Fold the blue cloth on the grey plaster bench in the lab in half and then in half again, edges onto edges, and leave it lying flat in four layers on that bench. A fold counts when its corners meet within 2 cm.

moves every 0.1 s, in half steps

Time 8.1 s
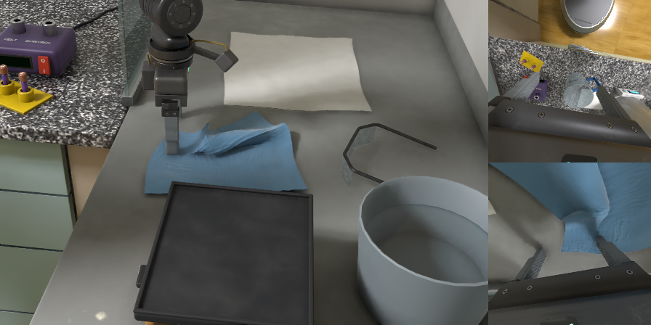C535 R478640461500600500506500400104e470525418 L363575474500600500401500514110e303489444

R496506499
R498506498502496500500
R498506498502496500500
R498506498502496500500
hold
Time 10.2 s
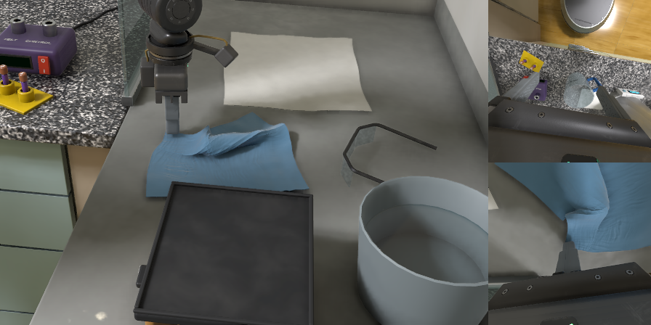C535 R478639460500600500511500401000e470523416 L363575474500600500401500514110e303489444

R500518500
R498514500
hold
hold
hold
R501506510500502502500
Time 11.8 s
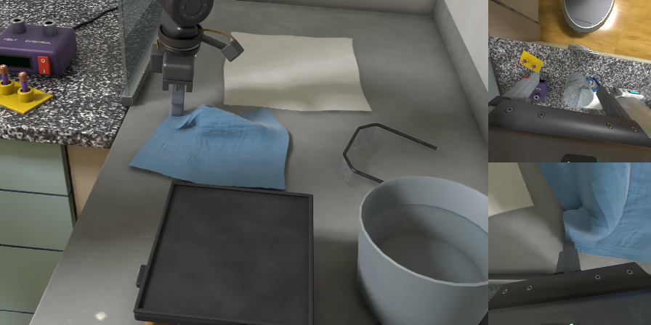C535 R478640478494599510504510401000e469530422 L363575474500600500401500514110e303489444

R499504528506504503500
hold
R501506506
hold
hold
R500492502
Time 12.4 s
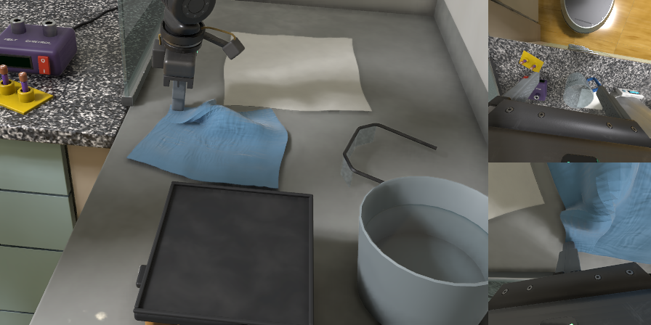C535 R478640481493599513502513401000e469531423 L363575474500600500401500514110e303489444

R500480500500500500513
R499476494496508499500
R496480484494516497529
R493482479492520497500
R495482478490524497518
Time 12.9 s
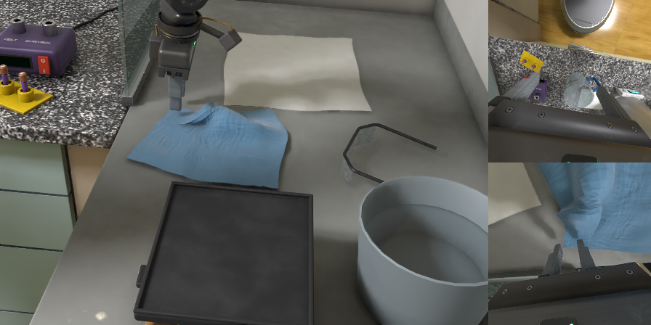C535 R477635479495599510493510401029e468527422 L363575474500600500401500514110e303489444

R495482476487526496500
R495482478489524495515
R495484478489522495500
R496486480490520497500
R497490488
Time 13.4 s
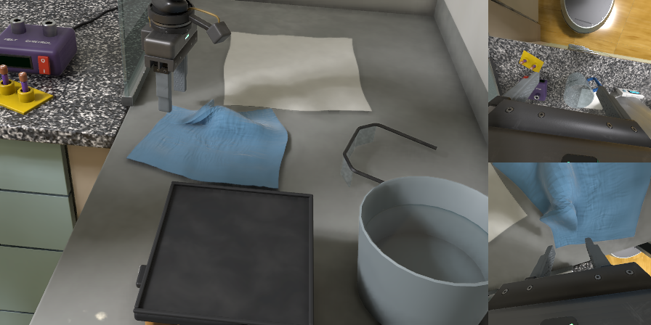C535 R476631473500600501473501404058e466523422 L363575474500600500401500514110e303489444

R498496496498504498500
hold
R500500500500500500500
hold
R498506498
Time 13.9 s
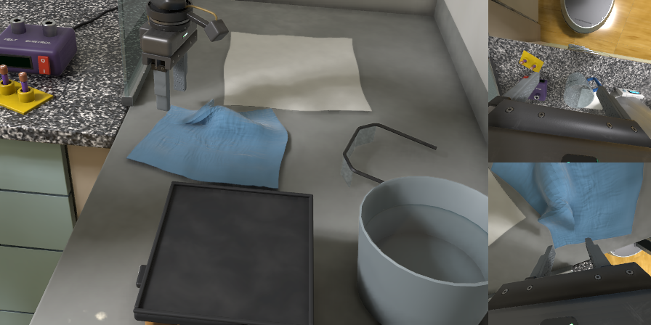C535 R476631473500600500471500404058e466522422 L363575474500600500401500514110e303489444

R496520497
R494532497
R496534499
R500530500
R500524500
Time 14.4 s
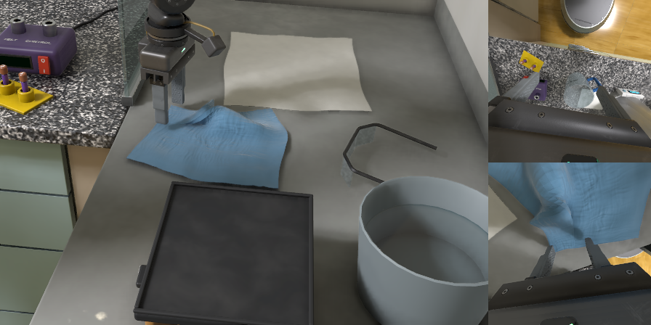C535 R476637472500600500471500404058e467526424 L363575474500600500401500514110e303489444

R500520498
R498518500
R500512500
hold
R500508500
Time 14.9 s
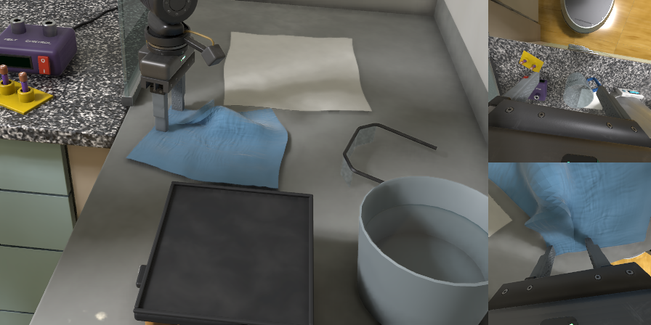C535 R475640472500600500471500404058e467529425 L363575474500600500401500514110e303489444

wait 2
R500508498500500500509
R500508496500498500520
R501508492498494500500
R500508486498492500520
R502508484500490500500
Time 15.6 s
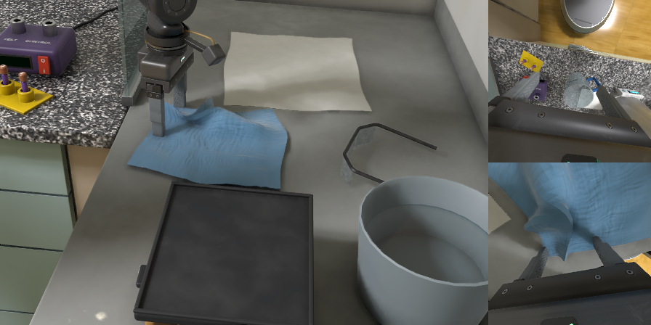C535 R475640471500600500474500403089e467528424 L363575474500600500401500514110e303489444

R502508482500488500511
R504508481500488500500
R504508483500490500510
R504508483500490500500
R504508483500490500500
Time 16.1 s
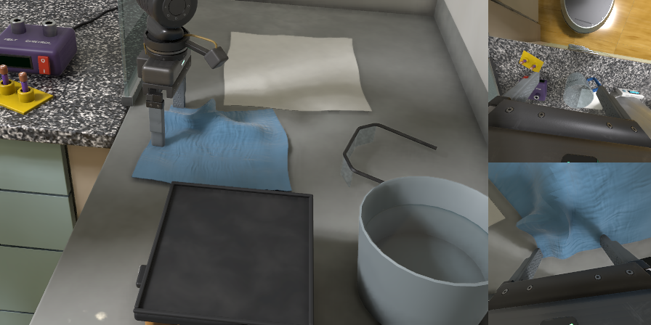C535 R476640468500600500483500401110e468527422 L363575474500600500401500514110e303489444

R504508485500492500500
R502508488500494500500
R503508492500496500500
hold
hold
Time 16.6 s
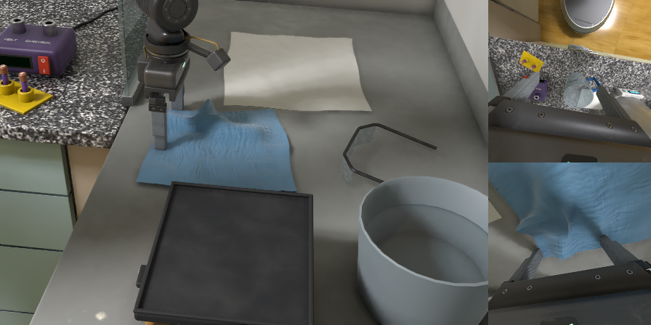C535 R476640466500600500488500401110e469527420 L363575474500600500401500514110e303489444

R502490498
R506472497500498500490
R520450500500496498489
R536440498499496494469
R550438498499496492500
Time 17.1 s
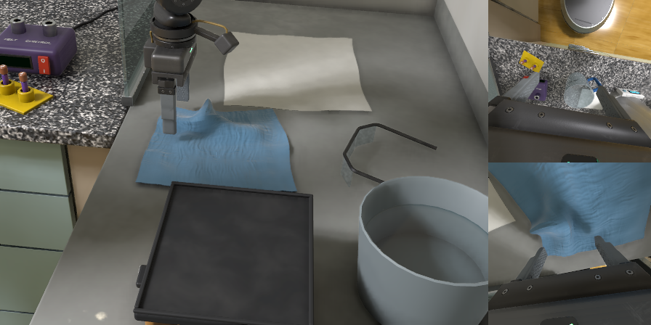C535 R480632465501600500490500401085e468521417 L363575474500600500401500514110e303489444

R562446498499496492465
R573458507499498492500
R580470512499500492460
R581482516499500492469
R571490517499500492500
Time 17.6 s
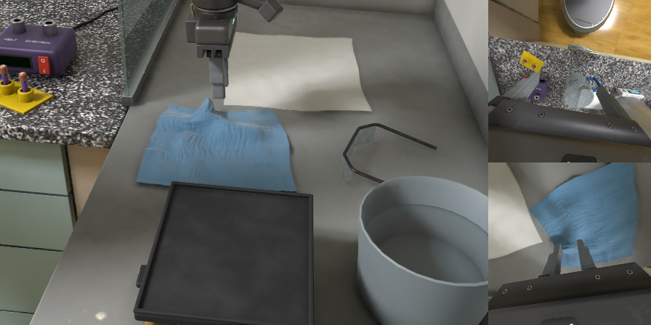C535 R498622467508600499491500400022e467519418 L363575474500600500401500514110e303489444

R544494513
R517496506
hold
hold
hold
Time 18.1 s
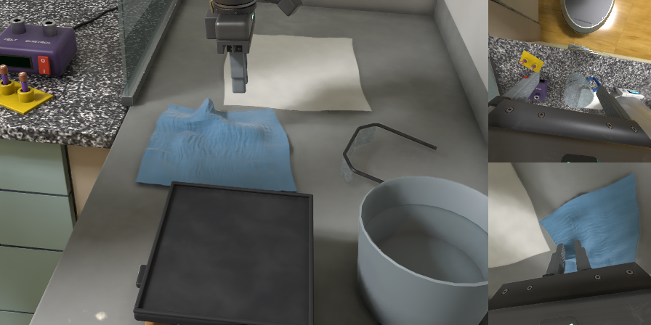C535 R504621469510599499491500400020e466521421 L363575474500600500401500514110e303489444

hold
R512516513509500493494
R523532525519500488489
R532542532524502483500
R534542534524502483487
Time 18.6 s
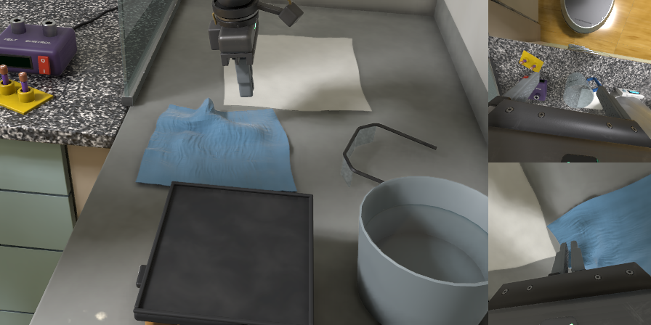C535 R508626473517598509491510401007e469524419 L363575474500600500401500514110e303489444

R532540534524502483500
R528538531522502483500
R517536520515502488500
R507532507507500495500
R500524502
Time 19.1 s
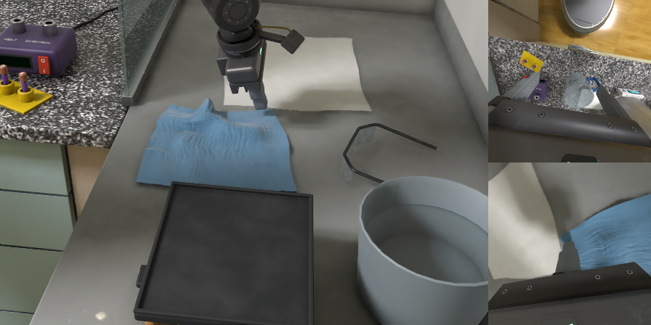C535 R514636479528593522492526404000e472532418 L363575474500600500401500514110e303489444

R500518500
R498514500
R498510500
R498506500
hold
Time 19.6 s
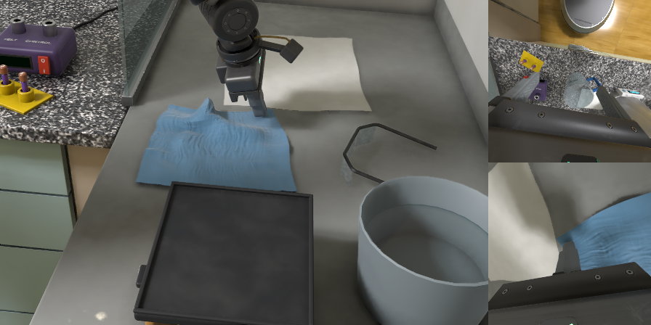C535 R514639479528593523492526404000e472534419 L363575474500600500401500514110e303489444

hold
R510504497
R518504496
R528504497
R532504496
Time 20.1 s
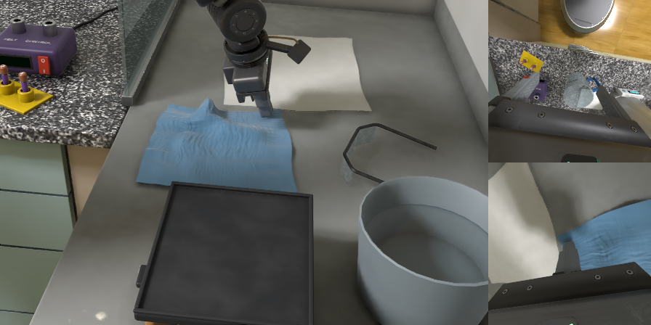C535 R517639479528593523492526404000e473535419 L363575474500600500401500514110e303489444

R535504494
R537504493
R537504493
R534504496
R530504494
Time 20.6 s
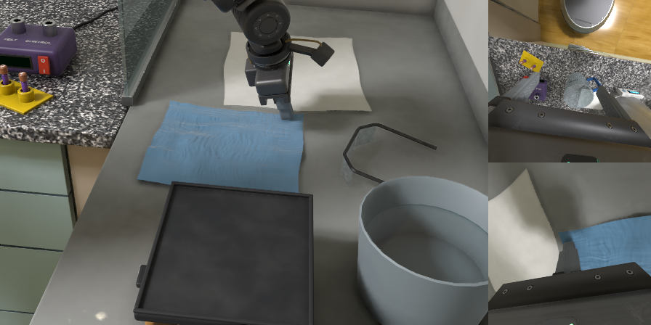C535 R526639478528593523492526404000e474539419 L363575474500600500401500514110e303489444

R524504495
R516504496
hold
hold
hold
R500490500
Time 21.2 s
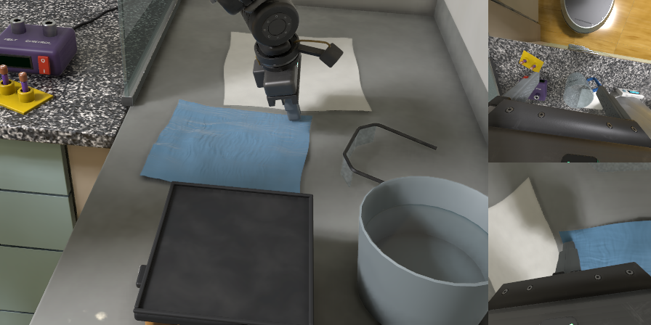C535 R528639477528593523492526404000e474540419 L363575474500600500401500514110e303489444

R498478496498500502517
R478466483495500507500
R453462464490502513538
R435458448484502518500
R426456443483504522532
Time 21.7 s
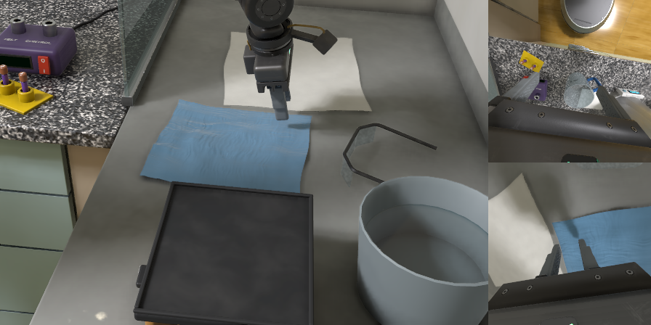C535 R521632471521596517489519403038e474531414 L363575474500600500401500514110e303489444

R424456439481504525500e489440475
R426456441481504525524e487444477
R431460444481502523500e489454479
R440464453484502518500
R462476470489500511500
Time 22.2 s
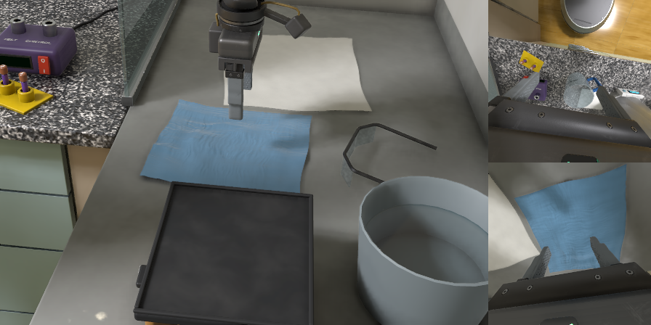C535 R503621457502600502485503401076e472518408 L363575474500600500401500514110e303489444

R484490486
R498500496498500502500
hold
hold
R500500500
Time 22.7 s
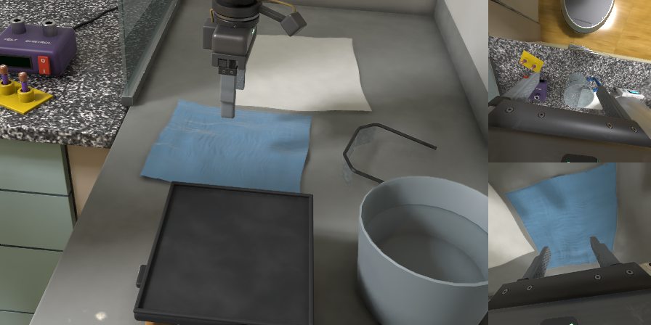C535 R501620456500600500485500401076e472517407 L363576474500600500401500514110e303489444

R498506500e498508502 L498498500e499506494
R498516500e498518502 Le499512490
R500526500e500528500 L500498500e498518486
R500532500e500532500 Le498520484
R500538500e500538500 Le498524482
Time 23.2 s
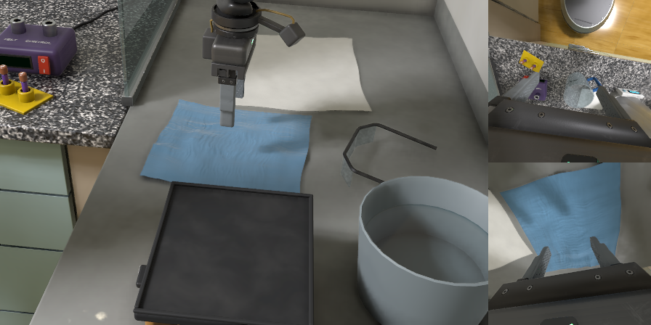C535 R501625456500600500485500401076e471522407 L363575474500600500401500514110e303492442

R500538500e500540500 Le498526482
R500534500e500538500 Le500528482
R498532500e500534500 L498500500e500524484
R498528500e500528500 L500502500e500520486
R500518500e500520500 Le501514492
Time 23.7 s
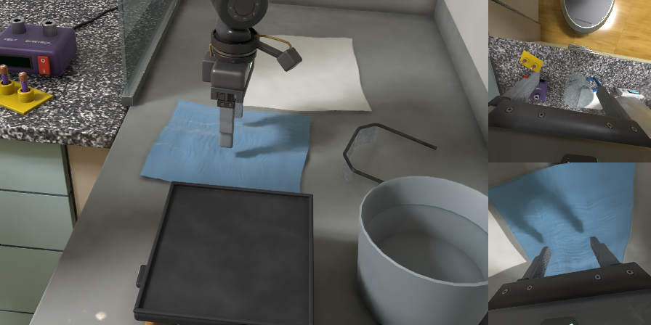C535 R501634456500600500485500401076e471531407 L363575474500600500401500514110e302498437

R500510498
hold
hold
hold
R497510492
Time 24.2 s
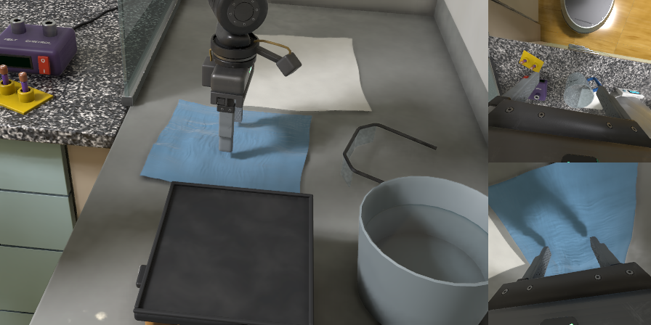C535 R501635455500600500485500401076e472533407 L363575474500600500401500514110e303499437

R496520484500502500500
R498524486
R499520494
R500516500
R500512500 L498500500
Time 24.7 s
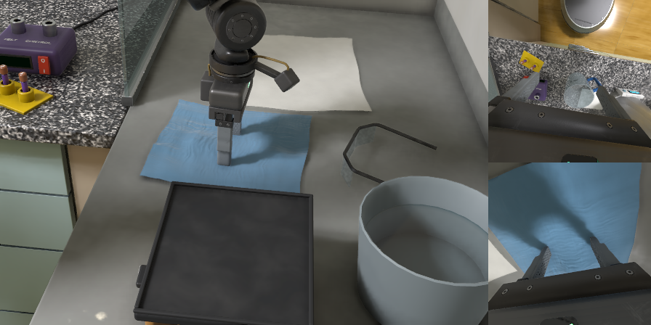C535 R501640453500600500484500401076e473535406 L363575474500600500401500514110e303499437

hold
hold
hold
R500506500500500500493
hold
R498506500
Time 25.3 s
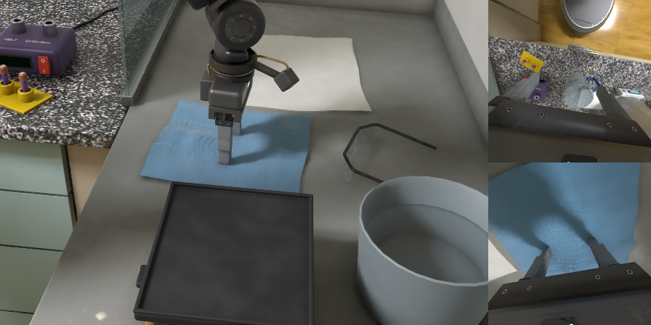C535 R501640453500600500484500401069e473535406 L363575474500600500401500514110e303499437

hold
R498506500500500500490
R498506498500500500490
hold
hold
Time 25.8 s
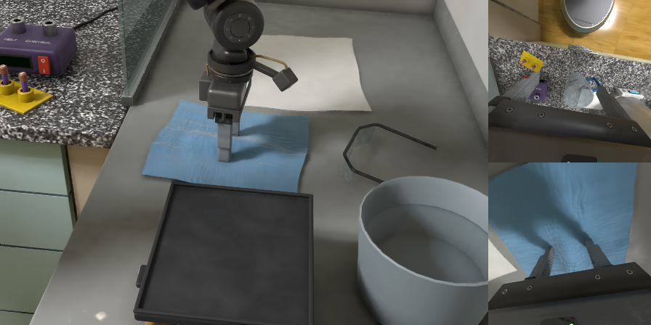C535 R500640453501600500484500401059e473535406 L363575474500600500401500514110e303499437

R500506500500500500490
hold
hold
R500506500
R498506500500500502490
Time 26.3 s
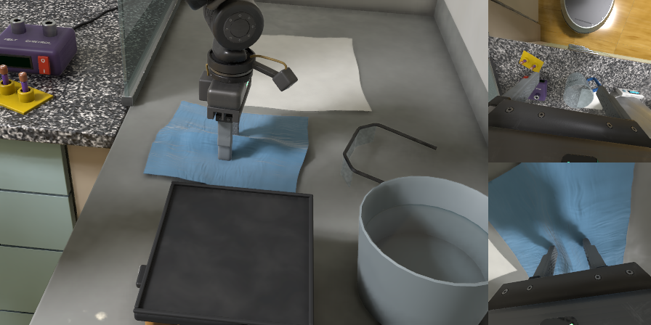C535 R500640453501600500484500401043e473535406 L363575474500600500401500514110e303499437

hold
hold
hold
R500506498500500500490
hold
R498506500500500500497
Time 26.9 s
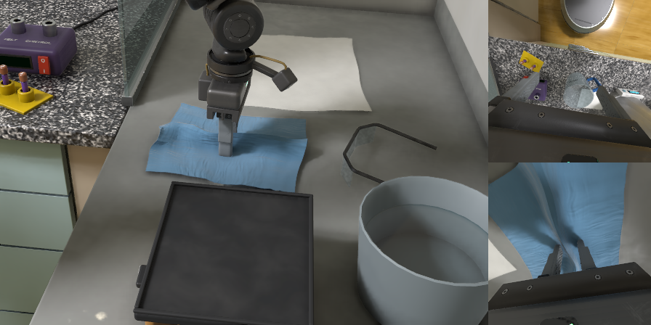C535 R500640453500600500484500401030e473535406 L363575474500600500401500514110e303499437

hold
hold
R500506498500500500490
R500506498500500500490
hold
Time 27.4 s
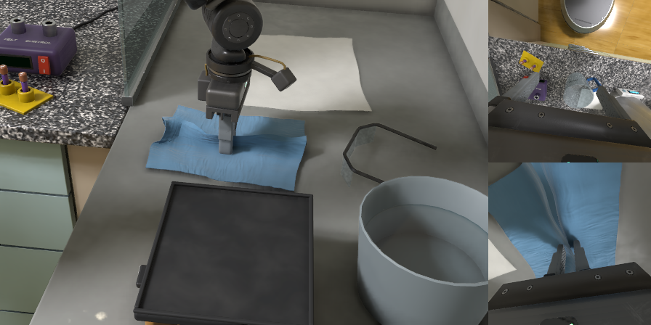C535 R500640454501600500484500401017e473535406 L363575474500600500401500514110e303499437

R500506500
R500506500498500500492
hold
R498506498
hold
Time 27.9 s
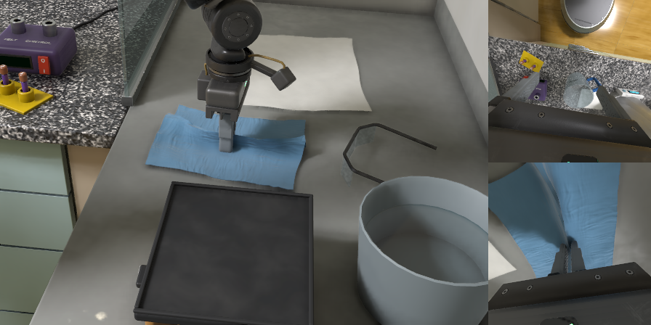C535 R500640454501600500484500401008e473535407 L363575474500600500401500514110e303499437

R498506498500500502495
hold
hold
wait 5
R501480508
R502454518
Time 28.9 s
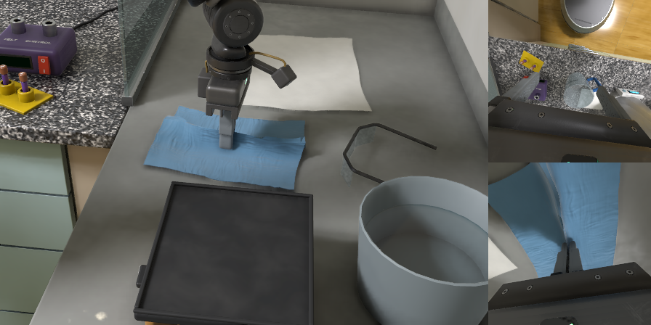C535 R500638455500600500484500401002e473534406 L363575474500600500401500514110e303499437

R504436532
R503438538
R506446548
R508456547
R505458524502500500500
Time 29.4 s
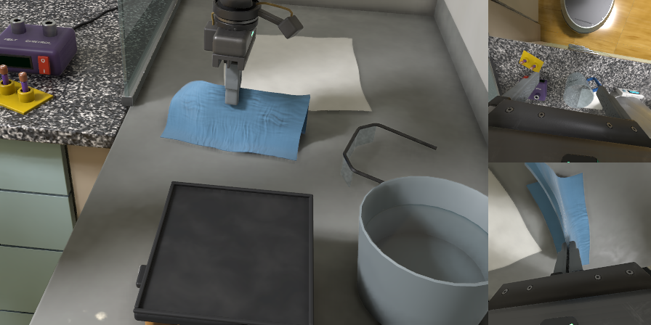C535 R501624465500600500484500401002e466529414 L363575474500600500401500514110e303499437

R499458492506500497500
R493466457512500497500
R490482437518500498500
R489500427522500497500
R489512429524500497500
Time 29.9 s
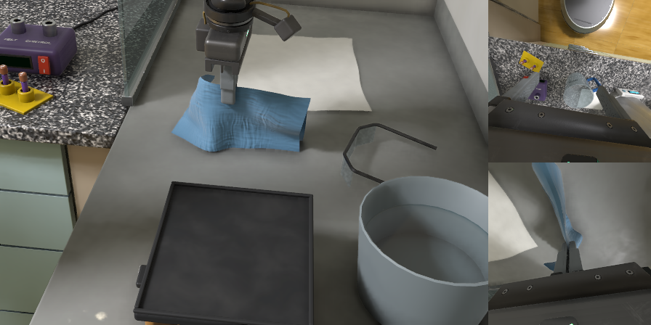C535 R500619452503599514484514402002e471524393 L363575473500600500401500514110e303499437

R490520433522500497500
R488524437520500498500
R489530441518500498500e514530402
R489536445516500496500e507528414
R492544449514500496500e505528429
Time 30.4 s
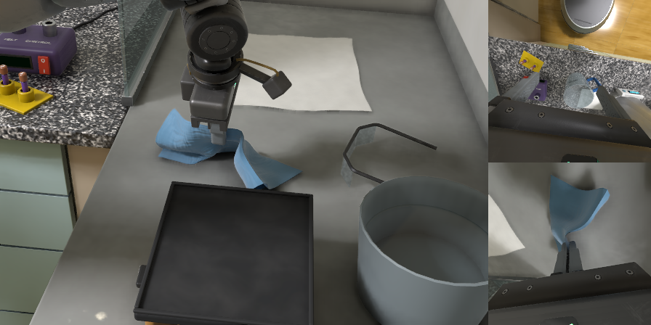C535 R497627437505595530485530406002e477531365 L363575474500600500401500514110e303499437

R490550455512500499500
R493554461510500499500
R494552465508500499500
R495534478506500499500
hold
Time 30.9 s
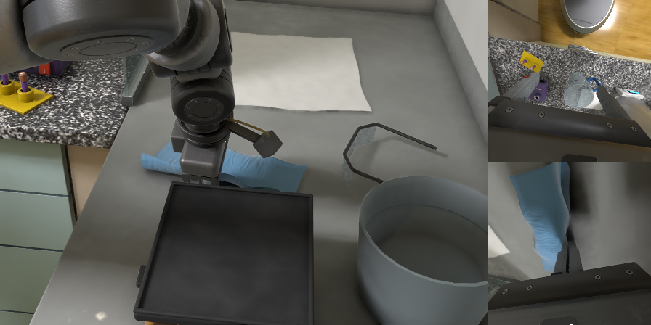C535 R495638429506593537485538408002e478537354 L363575474500600500401500514110e303499437

hold
R500498500
hold
R502500500500500500514
hold
